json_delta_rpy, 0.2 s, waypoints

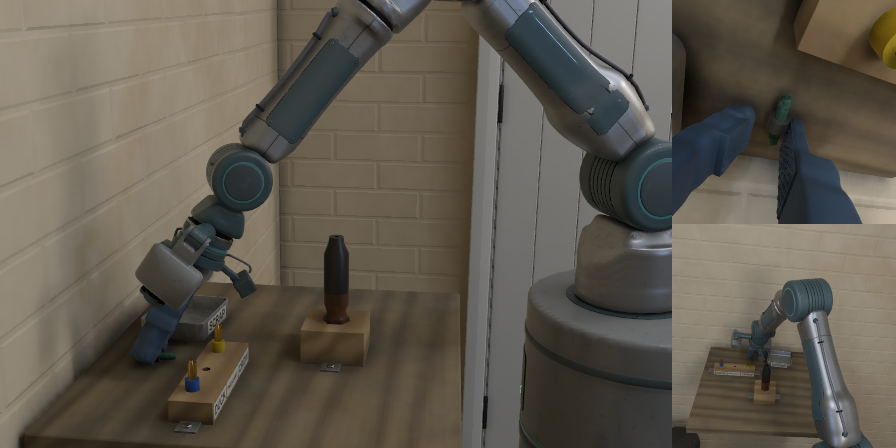R 545 447 18, 37 32 -87, -41 90 16, 26. Camera -118 1258 449, 43 -87 -25, -90 -44 0

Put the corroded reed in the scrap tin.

{"arm": {"position": {"x": -0.1, "y": 0.1, "z": -0.6}, "grip": 0.12}}
